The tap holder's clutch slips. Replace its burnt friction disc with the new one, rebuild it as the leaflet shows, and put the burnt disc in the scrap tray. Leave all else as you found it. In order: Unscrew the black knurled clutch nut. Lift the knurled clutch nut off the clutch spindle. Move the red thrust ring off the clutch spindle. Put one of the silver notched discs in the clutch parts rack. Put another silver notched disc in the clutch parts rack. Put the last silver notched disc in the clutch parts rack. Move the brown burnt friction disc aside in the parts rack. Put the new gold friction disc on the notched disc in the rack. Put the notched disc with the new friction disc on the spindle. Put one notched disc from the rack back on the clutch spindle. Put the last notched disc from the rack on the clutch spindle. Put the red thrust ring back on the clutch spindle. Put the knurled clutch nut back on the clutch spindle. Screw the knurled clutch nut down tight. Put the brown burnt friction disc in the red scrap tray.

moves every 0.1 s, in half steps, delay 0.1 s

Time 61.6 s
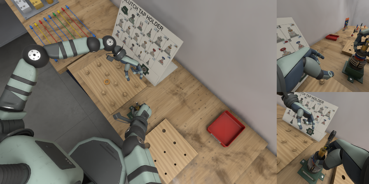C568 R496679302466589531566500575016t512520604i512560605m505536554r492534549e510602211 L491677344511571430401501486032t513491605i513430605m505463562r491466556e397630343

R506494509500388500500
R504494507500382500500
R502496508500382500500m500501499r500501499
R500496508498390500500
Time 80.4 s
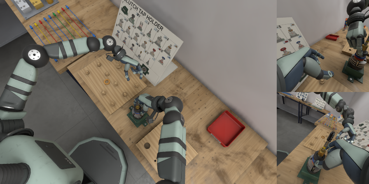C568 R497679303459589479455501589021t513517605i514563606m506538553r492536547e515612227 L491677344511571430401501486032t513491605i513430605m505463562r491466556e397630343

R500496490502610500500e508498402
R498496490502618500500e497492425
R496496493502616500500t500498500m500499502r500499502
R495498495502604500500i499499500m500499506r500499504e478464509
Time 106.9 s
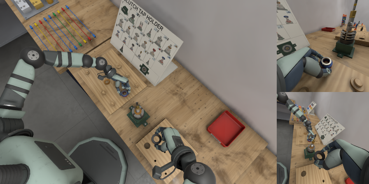C568 R513645267455589504509500600017t512519604i513559605m505538553r492537547e511616177 L476705335512568428401503486017t512481604i513440605m505462553r491463546e386639348

Lt500495499i500505499
Lt500501500i500499500
hold
Lt500501500
Lt500501500i501500500
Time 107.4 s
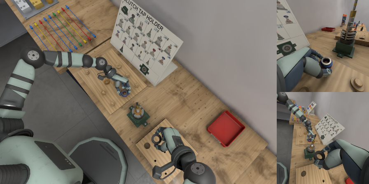C568 R513646267455589504509500600017t513519605i512559605m505538553r492537547e511616177 L476706335512568428401502486020t512483604i513438605m505462553r491463546e386639348

Lt500503500i500497500
Lt500508500i500493500m500501503r500501503
Lt500510500i499489500m500501506r500501504
Lt500511500i499488500m500501506r500501504
Lt500511500i499489500m500500505r500501505
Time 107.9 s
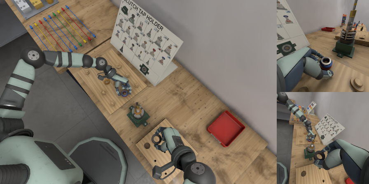C568 R513646267455589504509500600017t513519605i512559605m505538553r492537547e511616177 L476706335512568428401502486032t512491604i513429605m505463557r491464549e386639348

Lt501510500i500492500m500500504r500501504
Lr500501504
hold
hold
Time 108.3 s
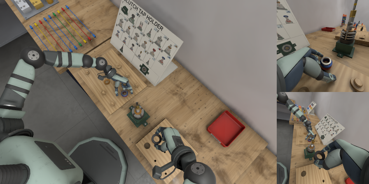C568 R513646267455589504509500600017t513519605i512559605m505538553r492537547e511616177 L476706335512568428401502486048t513502604i513420605m505464562r491466555e386639348

hold
L498496500
Rt501521494 L497482503
L499464504
L510446498
L523434486e506472492
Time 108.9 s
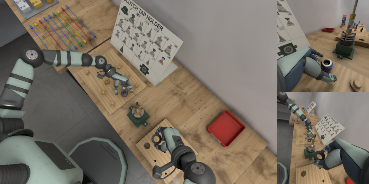C568 R513646267455589504509500600017t513519604i512559605m505538553r492537547e511616177 L476702336512568428401503486048t513503604i513420605m505464562r491466555e385637348

L542432470502500501500e520468487
L553438455e533470484
L557444444502500501500e541470480
L553454436504498501500e542474480
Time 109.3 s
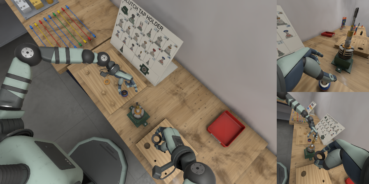C568 R513645267455589504509500600017t512519604i512559605m505538553r492537547e511616177 L485689330512569429401502486048t513503604i513420605m505464562r491466555e389631345

L539476431
L523498433
L510508446
L504508464
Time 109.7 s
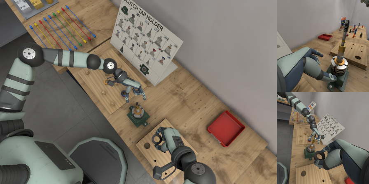C568 R514646267455589504509500600017t512519604i512559605m505538553r492537547e511616177 L494683316512570430401501485048t513503604i513420605m505464562r491466555e396626342

L498504482
L496500493
hold
hold
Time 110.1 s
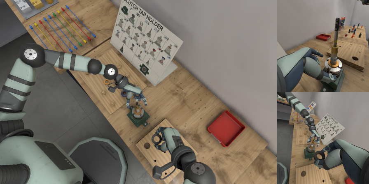C568 R514646267455589504509500600017t512519604i512559605m505538553r492537547e511616177 L495685311512570430401502485048t513503604i513420605m505464562r491466555e397626341

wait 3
L499504486
L501510471
L502512467
L500510475
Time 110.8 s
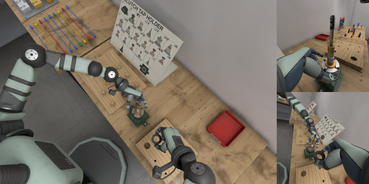C568 R513646267455589504509500600017t512519604i512559605m505538553r492537547e511616177 L495686308512570430401502485048t513503604i513420605m505464562r491466555e398626341

L497504486
R496498501 L497500497
hold
hold
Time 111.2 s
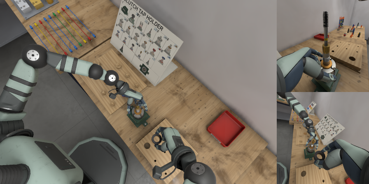C568 R514646267455589504509500600017t512519604i512559605m505538553r492537547e511616177 L495687305512570430401502485048t513502604i513420605m505464562r491466555e399627341

Lt500498500i500502500
Lt500494500i500505500
Lt500491500i500508500
Lt500489500i500510500
Lt500497500i500503500
Lt500493500i500506500m500500499r500500499
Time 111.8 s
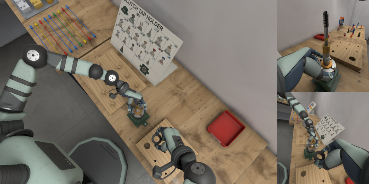C568 R514646267455589504509500600017t512519604i512559605m505538553r492537547e511616177 L495687305512570430401502485037t513495604i513427605m505464562r491466555e399627341

Lt500487500i500512500m500500497r500500498
Lt501484499i501515499
Lt501483499i501516499m500500497r500500498
Lm500500497r500500498
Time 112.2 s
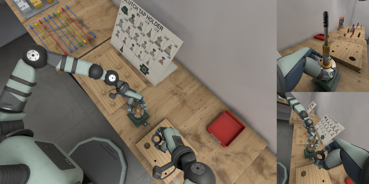C568 R514646267455589504509500600017t512519604i512559605m505538553r492537547e511616177 L495687305512570430401502485035t513493605i513428606m505464559r491466553e399627341

Lr500500498
Lm500500497r500500498
hold
L498496499m500500498r500500498
Rt501521494i504480494 L498484499500502500500
L498468499m500499498r500499498
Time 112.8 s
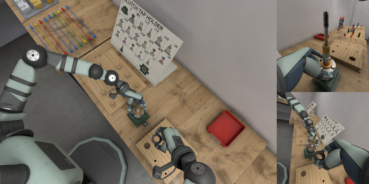C568 R514646267455589504509500600017t512519604i512559605m505538553r492537547e511616177 L495687305512570430401501485035t513493605i512428606m506463555r491466550e399627341

L496458501500502500500
L496456501
L496462501500502500500r500499498
L498468500
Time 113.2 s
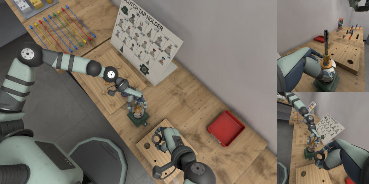C568 R513646267455589504509500600017t510519604i515559605m505538553r492537547e511616177 L495678305510570430401501487035t513493605i512429606m505462553r491465548e398622339

L498474500
Rt505520494i501480494 L498474500
L498472500
L496466499
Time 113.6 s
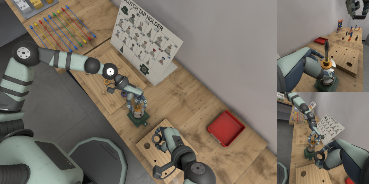C568 R514646267455589504509500600017t511519604i514559605m505538553r492537547e511616177 L496673305510570430401501487035t513493605i512429606m505462553r491464547e397620339

L496446499
L496426499
L498408500
L497402505
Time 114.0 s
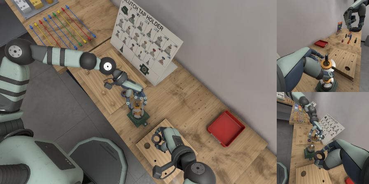C568 R514646267455589504509500600017t512519604i514560605m505538553r492537547e511616177 L495661305510570430401501487035t513493605i512429606m505462553r491464547e395615337

L495416532
L494442563
L492480586
L491514594
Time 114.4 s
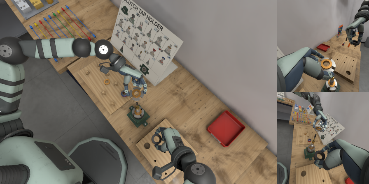C568 R514646267455589504509500600017t512519604i514560605m505538553r492537547e511616177 L495646317510570430401501487035t513493605i512429606m505462553r491464547e393610335

Rt504520494 L493544592
L493562582
L493570574
L492574570
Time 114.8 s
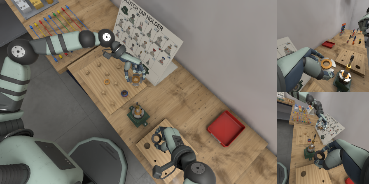C568 R514646267455589504509500600017t513519604i513560605m505538553r492537547e511616177 L494658335510570430401501487035t513493605i512429606m505462553r491464547e396620339

L493578565
L493584559
L494592543
L495596524
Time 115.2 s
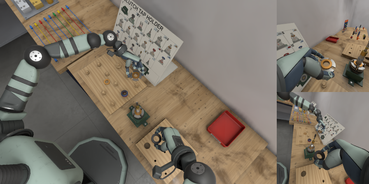C568 R514646267455589504509500600017t514519604i513560605m505538553r492537547e511616177 L493673347510570430401501487035t513493605i512429606m505462553r491464547e399629341

L496592509
L496582501
L496562499
L498540499
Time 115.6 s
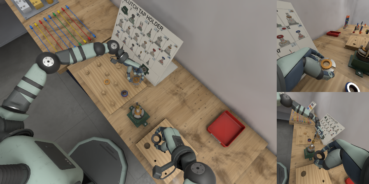C568 R514646267455589504509500600017t514519604i513560605m505538553r492537547e511616177 L493693349510570430401501487035t513493605i512429606m505462553r491464547e403641343

L498518499
hold
L496498499
L496498499500500498500
hold
